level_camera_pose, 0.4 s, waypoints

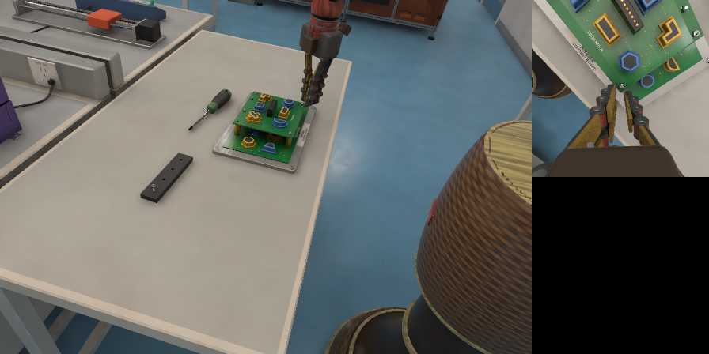R 165 459 878, 1 100 0, -65 0 76, 13. Camera 531, 7 65 76, 99 -11 0
R541615469501600500435500576013

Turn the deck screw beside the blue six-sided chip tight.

R538615468500600500436500576013
